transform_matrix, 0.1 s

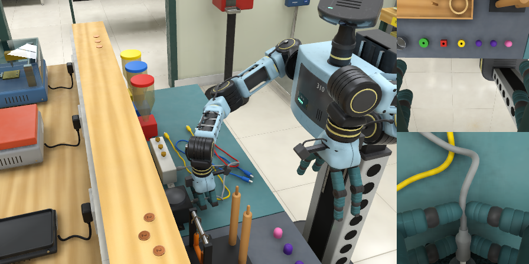R 490 55 818, -5 0 -100, -1 100 0, 0, tips 19 -8 108, 19 9 110, -19 12 108, -19 -12 107. L 360 416 1166, 0 0 -100, 0 -100 0, 112, tips 19 66 131, 19 -66 131, -19 -66 131, -19 66 131. Base. Camera 781 863 1690, -26 -78 -57, -95 31 1
right matrix: -0.999 -0.013 -0.048 0.490 -0.012 1.000 -0.005 0.055 0.048 -0.004 -0.999 0.818; gripper: 0.000; thumb: 0.019 -0.008 0.108; index: 0.019 0.009 0.110; middle: -0.019 0.012 0.108; ring: -0.019 -0.012 0.107
left matrix: 1.000 0.001 -0.002 0.360 0.001 -1.000 -0.002 0.416 -0.002 0.002 -1.000 1.166; gripper: 0.112; thumb: 0.019 0.066 0.131; index: 0.019 -0.066 0.131; middle: -0.019 -0.066 0.131; ring: -0.019 0.066 0.131
base: 0.000 0.000 0.000

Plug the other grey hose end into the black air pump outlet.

right matrix: -0.999 -0.011 -0.042 0.504 -0.011 1.000 -0.003 0.055 0.042 -0.003 -0.999 0.818; thumb: 0.019 0.008 0.093; index: 0.019 -0.015 0.084; middle: -0.019 -0.010 0.086; ring: -0.019 0.009 0.086
left matrix: 1.000 0.000 -0.001 0.360 0.000 -1.000 -0.001 0.415 -0.001 0.001 -1.000 1.167
